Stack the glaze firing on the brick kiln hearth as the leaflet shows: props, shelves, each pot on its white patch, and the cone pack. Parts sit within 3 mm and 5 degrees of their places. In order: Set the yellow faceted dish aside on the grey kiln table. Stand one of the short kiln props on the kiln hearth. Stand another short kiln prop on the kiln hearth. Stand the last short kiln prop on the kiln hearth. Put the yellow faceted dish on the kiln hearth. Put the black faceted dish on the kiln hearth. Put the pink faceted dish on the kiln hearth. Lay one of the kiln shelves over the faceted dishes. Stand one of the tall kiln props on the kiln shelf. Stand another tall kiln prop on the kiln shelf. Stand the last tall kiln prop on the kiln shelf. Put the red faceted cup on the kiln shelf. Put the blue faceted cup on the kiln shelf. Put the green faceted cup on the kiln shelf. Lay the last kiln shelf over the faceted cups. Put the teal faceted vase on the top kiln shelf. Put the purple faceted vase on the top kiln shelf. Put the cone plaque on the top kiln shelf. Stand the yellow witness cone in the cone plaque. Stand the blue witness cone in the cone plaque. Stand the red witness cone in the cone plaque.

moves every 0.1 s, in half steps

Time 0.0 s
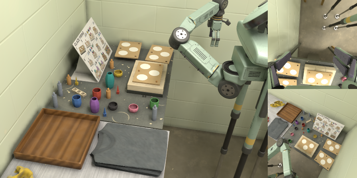C536 R630719682500600500495500400120e567686623

R500500500500500500460
R496496500500500500460
R487492500500500500460
R467494498500498500460
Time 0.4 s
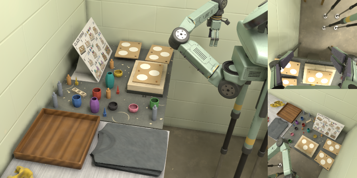C536 R628718682500600500495500400105e567686623

R444500496500494500460
R414504496501486498460
R395508495501476498460
R383510493500462496466
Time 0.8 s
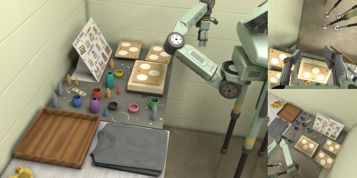C536 R609719681501600501509500400069e559689614

R381512494500450496500
R385514494501442496500
R393514495501440496500
R397512496502438494500
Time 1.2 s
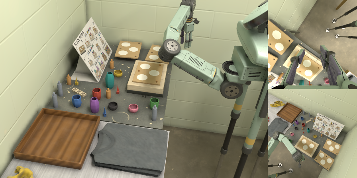C536 R587722680505600502544500410048e552692600

R395514495504438495500
R397514496505438498500
R398516494505438498500
R397516496505438498500
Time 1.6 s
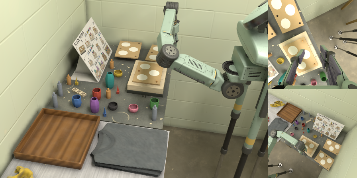C536 R562725678506599509584500445048e549694589

R397518496505440498500
R399518497505438498500
R397520496506438500500e492514476
R400520495506440502500
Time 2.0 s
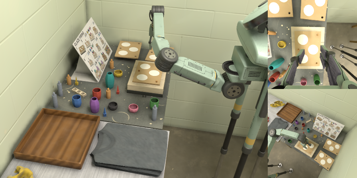C536 R540729677502599515599500488048e547696583

R397524496506438502500
R399524497508438503500
R397526496508438503500
R399526497508438503500
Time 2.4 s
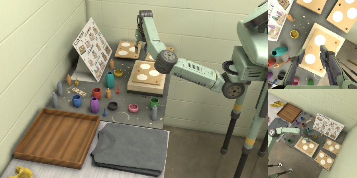C536 R518735676494598518594500533048e546697581

R397530496505438504500
R401534498505440504500
R401538498504442506500
R413540498504454506500
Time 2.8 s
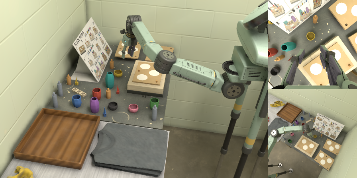C536 R497742675484597516572500570048e546700585

R426538498502466505500
R447530500503478503500
R470520502501488503500
R487512501501494503500
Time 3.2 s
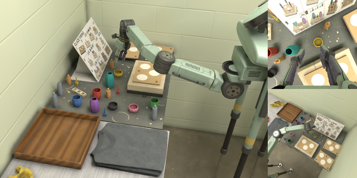C536 R487748675481597515561500579048e546703589

hold
hold
hold
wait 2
B505499495
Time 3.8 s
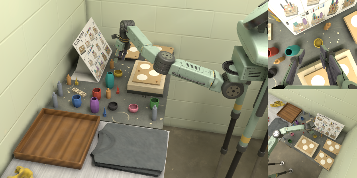C536 R486749675480597515560500580048e546704589

B518495483
B533490468
B543486459
B542487459
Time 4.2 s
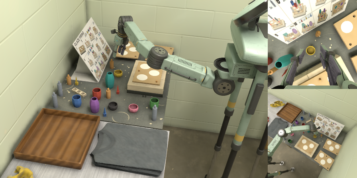C536 R484749695481597517566500575048e536704605

B533490468
B516495483
hold
hold
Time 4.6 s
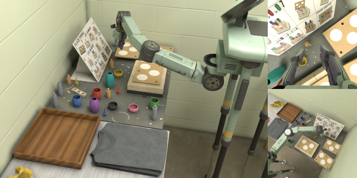C536 R483749711482597518571500571048e529704618

hold
hold
hold
hold
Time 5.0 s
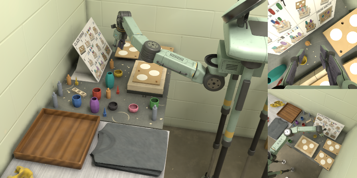C536 R483749710482597518570500571048e530704617

hold
hold
R498492499
R494488498
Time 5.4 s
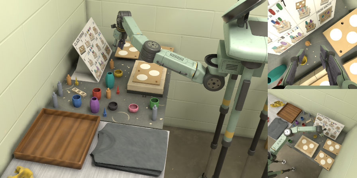C536 R483748710482597518570500571048e530703617

R482494496500496500500
R468510495500494500500
R462534499500492500500
R464554504500490500500
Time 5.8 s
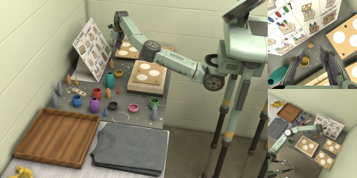C536 R477750709482597517568500574048e530705620

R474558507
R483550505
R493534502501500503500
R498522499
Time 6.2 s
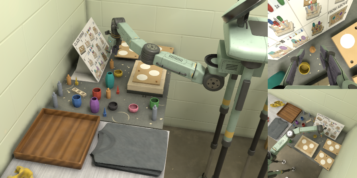C536 R473761710481597517566500576048e530710622

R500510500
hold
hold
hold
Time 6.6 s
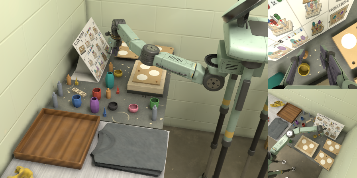C536 R473762710480597517566500576048e530711621

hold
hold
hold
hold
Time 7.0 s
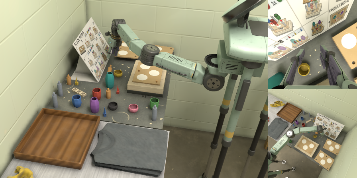C536 R473762710480597517566500576048e530711621

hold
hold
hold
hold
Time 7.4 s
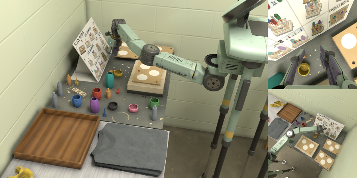C536 R473762710480597517566500576048e530711621

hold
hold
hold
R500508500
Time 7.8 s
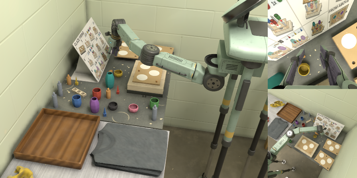C536 R473762710480597517566500576048e530711621

R499520502
R497538503
R499550504
R499554502
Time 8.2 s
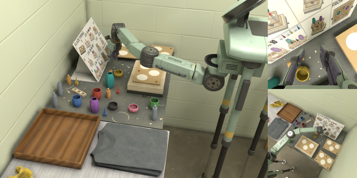C536 R473771711480597517566500576048e529714622

R500550500
R500542500
R500534500
R500524500
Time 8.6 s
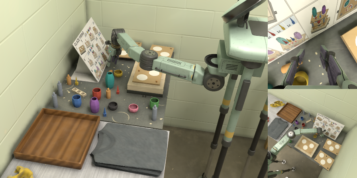C536 R473779711480597517566500576048e529719621

R500514500
hold
hold
hold
R500488500
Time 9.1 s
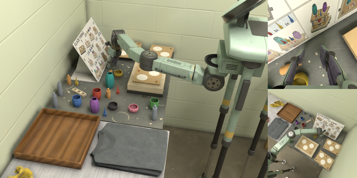C536 R473780711480597517566500576048e528720621

R500472500
R501450498
R501436498
R501438498
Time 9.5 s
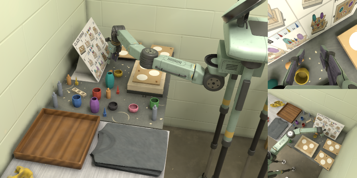C536 R473771711480597517566500576048e529715621

R503448499
R503466499
R498478499
R498490499
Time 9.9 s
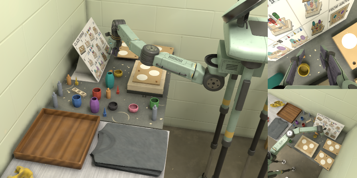C536 R473762710480597517566500576048e530711621

hold
hold
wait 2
R501490496500498500520
R503482491500496500500
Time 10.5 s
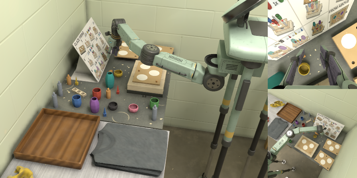C536 R474761710480597517565500576051e530711621

R510480474499488497500
R517486453497478497500
R526502435498464495500
R536520426496456494500
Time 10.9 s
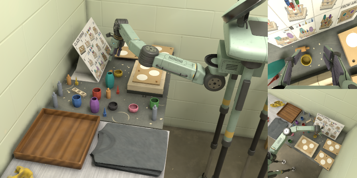C536 R477759701480597513552500585068e527707611

R538536431496466494500
R539546440498478495500
R528548459500490496500
R517546476
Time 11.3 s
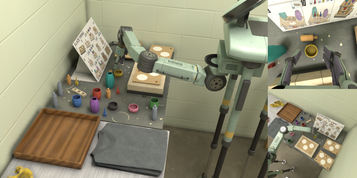C536 R485769688481598508535500593068e525708598

R508536490
R501524496500500500500
R500512500
R500504500
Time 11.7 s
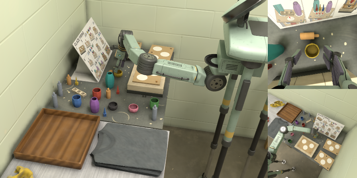C536 R485773687481598508535500594068e524710596

hold
hold
R500514500500500500508
R498528499
R498540499
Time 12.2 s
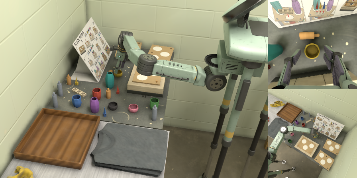C536 R485776687481598507535500594075e524712596

R500542500
R503536499
R500522500
R500508500
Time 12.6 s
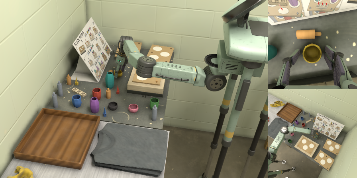C536 R485783687481598508535500594076e524715596

R500502500
hold
hold
R500500500500500500473
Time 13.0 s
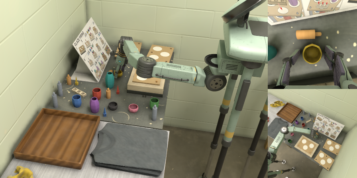C536 R485783687481598508535500594076e524715596

hold
hold
hold
hold
